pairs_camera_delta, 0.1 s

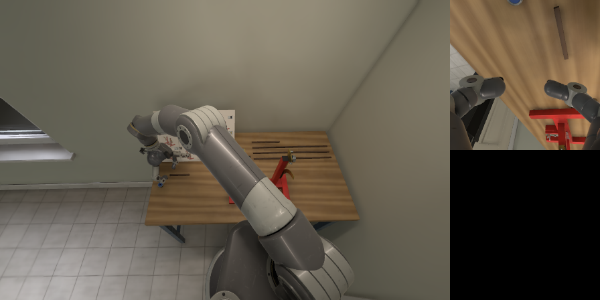R -268 113 943, 22 72 65, 40 -68 62, 47, tips 0 -36 158, 30 125 157, 0 34 160, -30 122 159. Base. Camera 981, 0 -55 -83

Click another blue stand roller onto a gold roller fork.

position x=-49 y=+25 z=+31 rotation rx=+7.3 ry=-10.0 rz=+1.5 grip=-1 thumb thumb_x=+0 thumb_y=+0 thumb_z=+0 index index_x=+0 index_y=+0 index_z=+0 middle middle_x=+0 middle_y=+0 middle_z=+0 ring ring_x=+0 ring_y=+4 ring_z=-4 | base forward=+0 left=+0 turn_left=+0.0
